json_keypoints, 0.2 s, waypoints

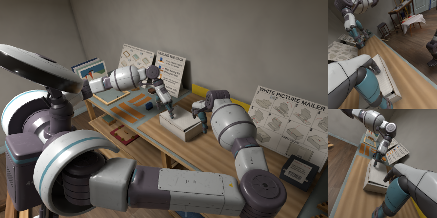R 684 -96 189, 4 7 -100, 41 91 8, 68, tips 21 -2 153, 21 118 155, 9 54 93. L 700 188 118, 2 5 -100, 7 100 5, 69, tips 21 2 153, 19 -120 154, 9 -55 93. Base. Camera -42 -705 938, 52 64 -57, 73 -68 -9
{"right": {"points": [679.5, -104.4, 308.3, 666.4, -136.6, 185.2, 702.3, -56.2, 192.0], "thumb": [21.2, -2.4, 153.1], "index": [21.3, 118.5, 154.8], "middle": [8.6, 54.1, 93.2]}, "left": {"points": [698.0, 182.0, 238.2, 702.8, 232.5, 120.7, 697.0, 143.7, 116.1], "thumb": [21.5, 2.2, 153.3], "index": [19.1, -120.0, 153.5], "middle": [8.8, -54.6, 92.8]}, "base": [0.0, 0.0, 0.000]}

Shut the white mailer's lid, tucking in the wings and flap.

{"right": {"points": [682.9, -105.1, 307.4, 669.5, -137.1, 184.4, 705.3, -56.9, 191.2], "thumb": [21.0, -2.6, 153.1], "index": [21.3, 118.6, 154.8], "middle": [8.7, 54.1, 93.3]}, "left": {"points": [699.4, 175.5, 233.8, 703.9, 232.5, 119.2, 697.8, 143.8, 109.7], "thumb": [21.6, 2.7, 153.3], "index": [22.7, -119.3, 154.6], "middle": [8.8, -54.7, 92.9]}, "base": [-0.1, -0.2, 0.000]}
